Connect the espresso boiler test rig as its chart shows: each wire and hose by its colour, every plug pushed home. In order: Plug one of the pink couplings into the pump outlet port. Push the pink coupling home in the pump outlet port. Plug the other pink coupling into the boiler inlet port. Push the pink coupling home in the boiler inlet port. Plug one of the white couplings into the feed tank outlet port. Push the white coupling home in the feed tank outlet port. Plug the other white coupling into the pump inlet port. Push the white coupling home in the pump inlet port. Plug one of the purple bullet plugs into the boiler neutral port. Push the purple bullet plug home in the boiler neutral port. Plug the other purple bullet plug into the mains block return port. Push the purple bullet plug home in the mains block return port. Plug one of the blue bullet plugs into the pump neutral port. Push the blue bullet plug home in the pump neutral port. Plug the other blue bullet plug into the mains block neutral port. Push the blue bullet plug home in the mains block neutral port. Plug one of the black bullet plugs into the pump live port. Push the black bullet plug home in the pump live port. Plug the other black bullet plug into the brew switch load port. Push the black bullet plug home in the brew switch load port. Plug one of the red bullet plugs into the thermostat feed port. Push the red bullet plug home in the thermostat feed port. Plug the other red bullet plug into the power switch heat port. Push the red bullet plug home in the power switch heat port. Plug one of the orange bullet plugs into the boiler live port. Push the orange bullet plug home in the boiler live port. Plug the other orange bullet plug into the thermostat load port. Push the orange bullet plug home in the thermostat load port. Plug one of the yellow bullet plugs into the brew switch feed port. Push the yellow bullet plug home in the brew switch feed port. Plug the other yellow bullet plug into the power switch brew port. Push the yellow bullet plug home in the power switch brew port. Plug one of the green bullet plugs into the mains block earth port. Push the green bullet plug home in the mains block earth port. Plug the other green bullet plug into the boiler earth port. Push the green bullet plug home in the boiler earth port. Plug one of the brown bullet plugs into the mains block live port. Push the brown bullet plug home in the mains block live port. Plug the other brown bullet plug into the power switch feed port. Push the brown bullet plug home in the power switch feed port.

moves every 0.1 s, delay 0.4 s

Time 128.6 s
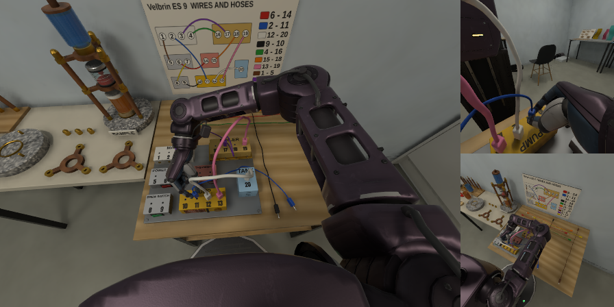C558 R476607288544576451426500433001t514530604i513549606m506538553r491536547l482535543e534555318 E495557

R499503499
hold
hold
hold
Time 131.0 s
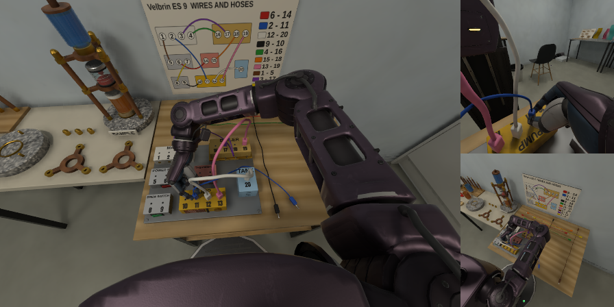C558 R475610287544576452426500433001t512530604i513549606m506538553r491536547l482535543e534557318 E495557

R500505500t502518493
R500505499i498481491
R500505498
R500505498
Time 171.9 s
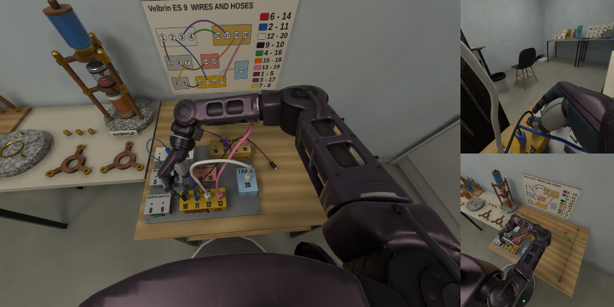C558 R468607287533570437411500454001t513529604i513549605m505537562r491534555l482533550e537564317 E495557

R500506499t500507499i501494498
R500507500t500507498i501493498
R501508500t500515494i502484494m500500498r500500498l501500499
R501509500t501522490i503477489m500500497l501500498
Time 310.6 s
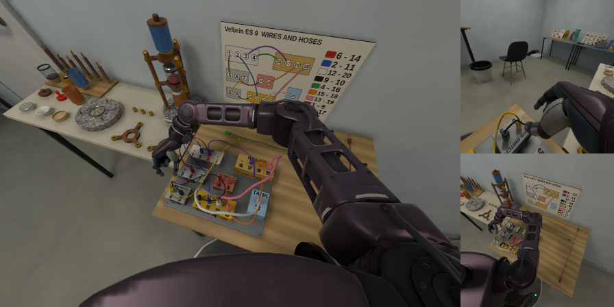C558 R452618308504585448400500492016t513520604i513558605m506537562r492534556l482533550e535571315 E495557

R500476501517501501500
R504471504512505500500e507463500
R511467508508511500500
R522471517505516500500
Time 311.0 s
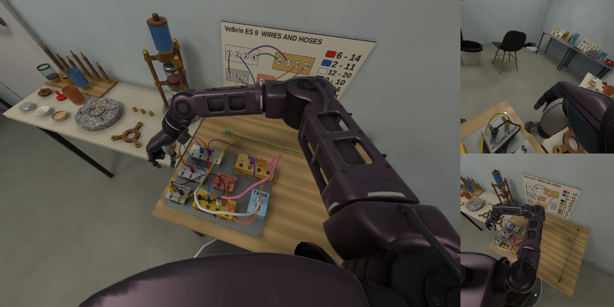C558 R451610310502596471400500492015t513520604i513558605m506537562r492534556l482533550e539559318 E495557

R531478525505518500500
R538486531505519499500
R540491533506519498500
R541495534506520498500e534487490
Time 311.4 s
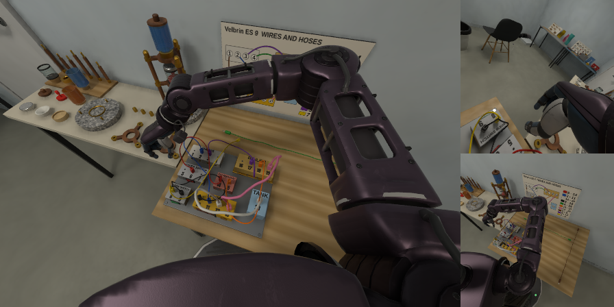C558 R453599313500599488400500499015t513520604i513558605m506537562r492534556l482533550e542545318 E495557

R540497534505519498500e532488489
R540499534505520498500e530492489
R540500534505520497500
R540503534505520496500
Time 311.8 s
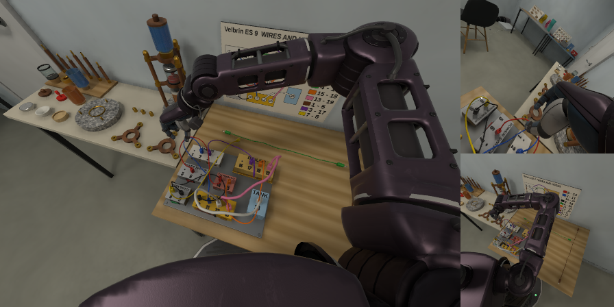C558 R464593322499600494402500520015t513520604i513558605m506537562r492534556l482533550e555538315 E495557

R540506534505519496500
R538512533505519496500
R536518531505519496500
R531528527505520496500
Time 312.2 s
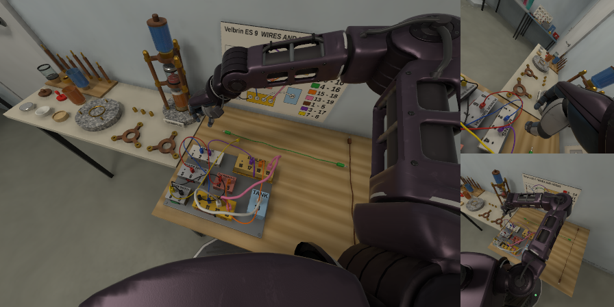C558 R482592337501600502412500548015t513520604i513558605m506537562r492534556l482533550e566535311 E495557

R525537522504520495500e500517503
R515542514504518495500
R507543508503516495500
R503541503503515496500
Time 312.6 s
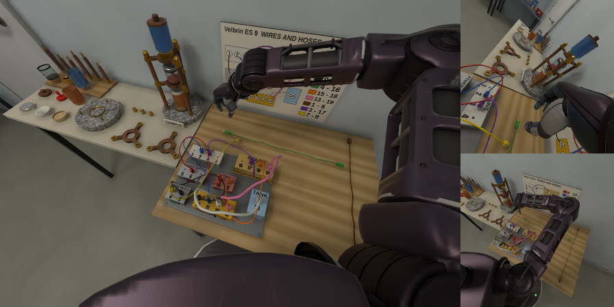C558 R497596351506600507427500569015t513520604i513558605m506537562r492534556l482533550e573537309 E495557

R502536502503513497500
R501528501502509498500
R500521500501505498500
R499512499
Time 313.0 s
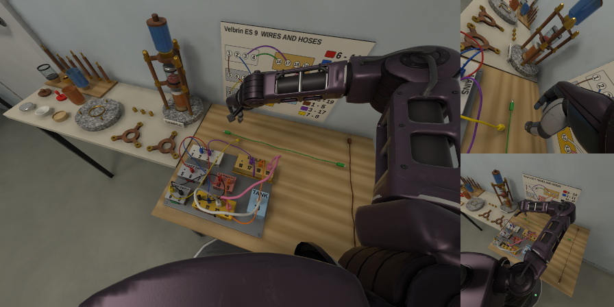C558 R505609357513599509444500583015t513520604i513558605m506537562r492534556l482533550e571545311 E495557

hold
hold
hold
hold
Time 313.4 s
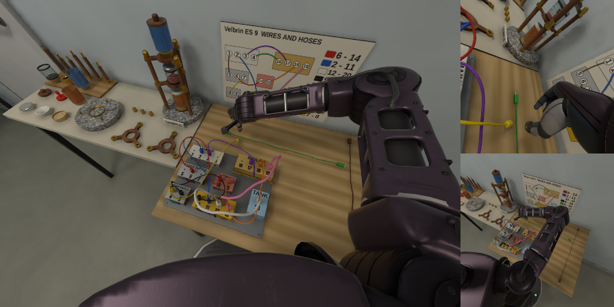C558 R506623358519598509458500591015t513520604i513558605m506537562r492534556l482533550e567553313 E495557

hold
hold
R499498499
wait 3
R499491500e499491501
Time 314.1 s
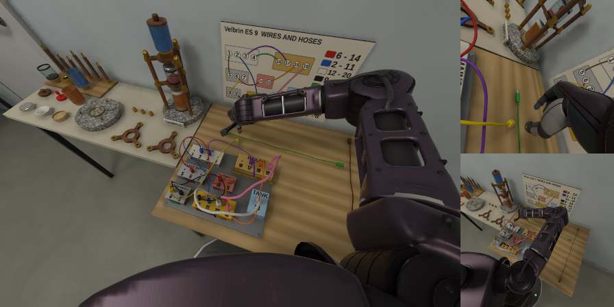C558 R506624358519598509458500591015t513520604i513558605m506537562r492534556l482533550e567554313 E495557

R498484501500499500500
R496484502497493500500
R496492503494486499500
R496501504492482498500
R497506503492481497500
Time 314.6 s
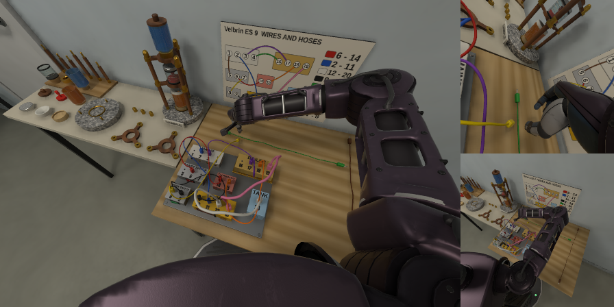C558 R506623358519598509458500591015t513520604i513558605m506537562r492534556l482533550e567553313 E495557

R497507501492481497500
R498507500493481497500
R498507500493481496500
R499509500493480496500
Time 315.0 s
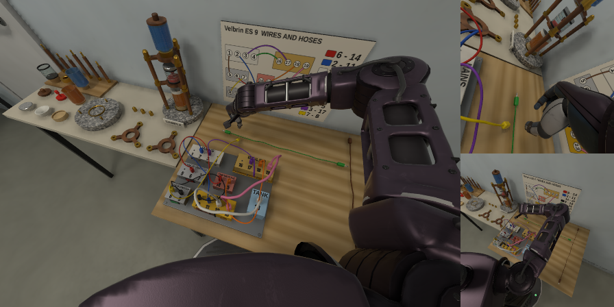C558 R505619360519598506445506583015t513520604i513558605m506537562r492534556l482533550e567548313 E495557

R498509500493480495500
R498508500493480495500
R498508499494480494500
R498508499495481493500
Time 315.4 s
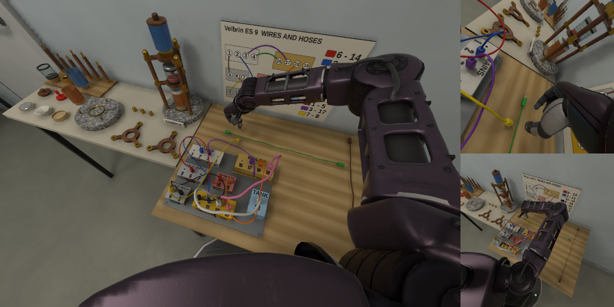C558 R504622360523597501427517566015t513520604i513558605m506537562r492534556l482533550e564548314 E495557

R498509499495481493500e483507504
R497508500495481493500e481508504
R497508501496480492500
R496508501496480492500
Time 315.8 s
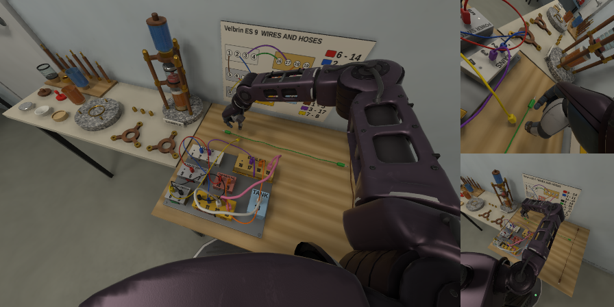C558 R504626360529596499414527543015t513520604i513558605m506537562r492534556l482533550e560552315 E495557

R496507500497481491500
R496507499498482492500
R499509496499488494500
R501512494499494497500
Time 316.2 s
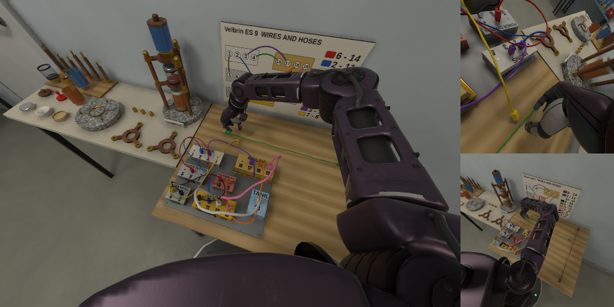C558 R504630361538592501409537518015t513520604i513558605m506537562r492534556l482533550e554556317 E495557

R502509495
hold
hold
R499500499
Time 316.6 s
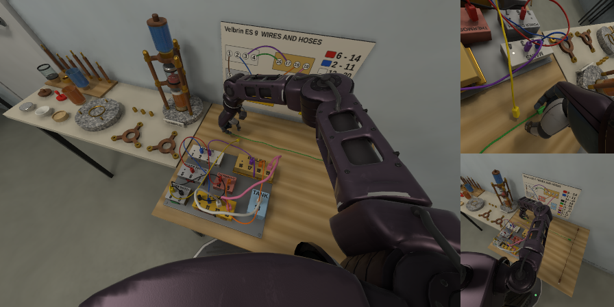C558 R503633361546588508412547496015t513520604i513558605m506537562r492534556l482533550e547559317 E495557

hold
R500501498
R502504495500499499500
R503507493500499498500
R504508492500499497500
R503507492499499498500
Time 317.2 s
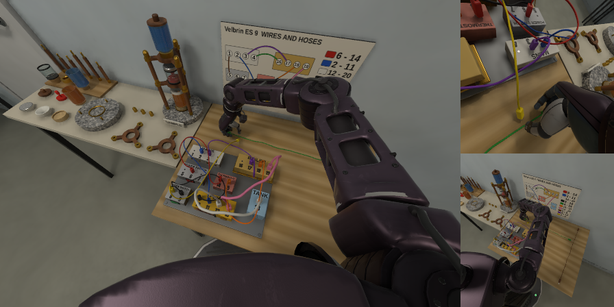C558 R504635360547588508412547495015t513520604i513558605m506537562r492534556l482533550e547560317 E495557

R503507492499498498500
R502505494499499498500
R501503496
hold
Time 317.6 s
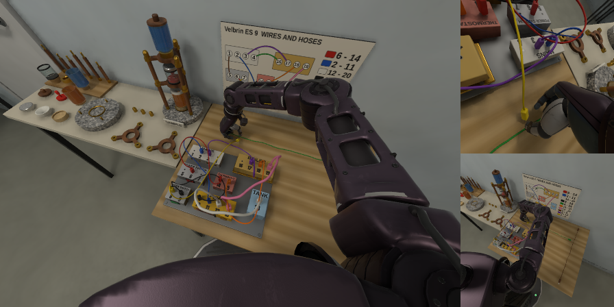C558 R505638358549587508413549494015t513520604i513558605m506537562r492534556l482533550e547561317 E495557

hold
hold
Rt500505500i500497500
hold
